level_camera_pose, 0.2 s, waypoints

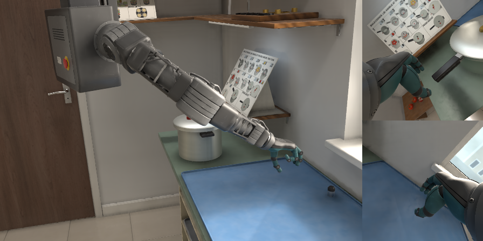R 357 581 1203, 26 96 5, 93 -27 25, 53, tips 15 13 124, 24 82 125, 6 81 125, -10 40 66. L -36 442 1866, 1 100 1, -100 1 -4, 60, tips 15 -9 124, 21 -84 125, 4 -84 125, -12 -85 122. Base. Camera 687, -2 31 95, 100 6 0
R589645551526596505593473525053t500500500i500500500m500500500r500500500 L491611717501600501400501496060t500500500i500500500m500500500r500500500 B500500500

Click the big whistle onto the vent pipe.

R598649542529596505594471517054 Li500499500r500500499
